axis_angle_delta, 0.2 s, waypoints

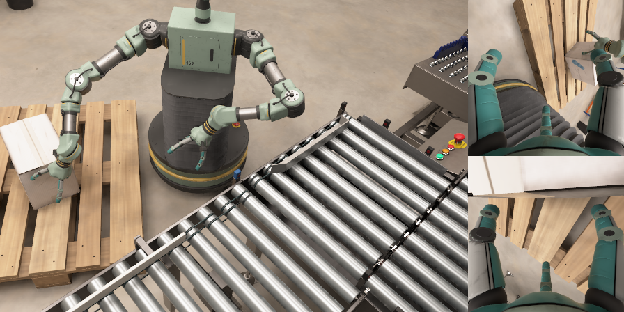R 511 -589 335, 11 -44 -89, -4 89 -45, 142, tips 0 -85 146, 72 41 146, -71 41 146. L 441 -23 541, 19 -59 -78, 51 -62 60, 142, tips 0 82 146, 71 -41 146, -72 -41 146. Camera 1605 127 1788, -69 3 -73, -5 99 9

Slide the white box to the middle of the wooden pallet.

right position: 2.6 1.9 3.2; rotation: -0.23 0.21 0.95 0.3; thumb: 0.0 0.2 0.0; index: 0.1 0.0 -0.1; middle: 0.0 0.0 0.0
left position: 0.0 0.1 0.0; rotation: 0.08 -0.98 0.16 0.3; gripper: 14.2; thumb: 0.0 0.0 0.1; index: 0.0 0.0 0.0; middle: 0.0 0.0 0.0
